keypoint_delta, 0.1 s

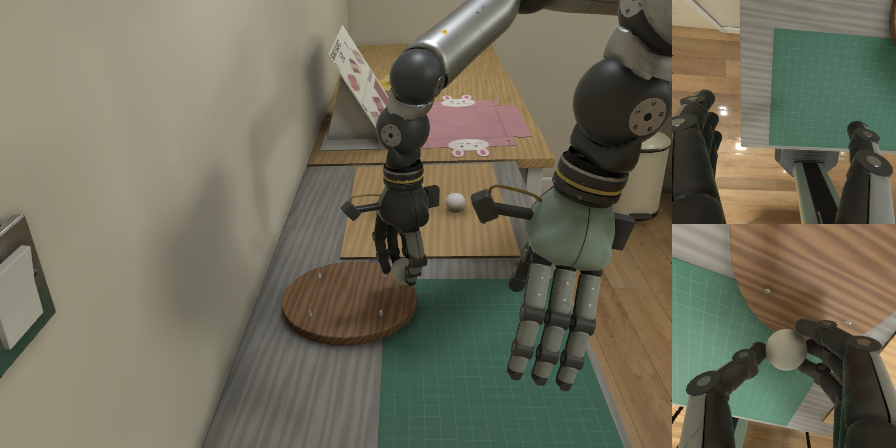R 73 529 871, -1 100 0, -31 0 95, 36, tips 0 -25 144, 23 19 145, 0 28 147, -23 19 146. L 171 392 529, -25 97 4, 11 -1 99, 126, tips 0 76 145, 23 -74 147, 0 -74 147, -23 -74 147. Base. Camera 617, -3 45 89, 100 7 0

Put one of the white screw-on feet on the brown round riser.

R496501498496500514505500486t500507497i500500500m500487497r500499500 L500500500499501500499501500 B500500500
